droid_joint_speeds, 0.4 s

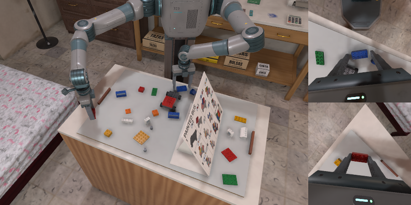R joints 89 55 -96 67 -88 83 89, 684 -538 948, 0 0 -100, -98 -21 0, 62. L joints 95 10 -112 118 -96 69 -64, 436 -25 897, 0 0 -100, -14 99 0, 86. Torso joints 739. Base. Camera 1431 -173 1876, -66 -2 -75, -1 100 -2

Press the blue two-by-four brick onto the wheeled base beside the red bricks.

[0.00, 0.00, 0.00, 0.00, 0.00, 0.00, 0.00, 0.59, -0.01, 0.00, -0.01, 0.01, -0.04, -0.01, 0.02, 0.64, 0.000, 0.000, 0.000, 0.000]
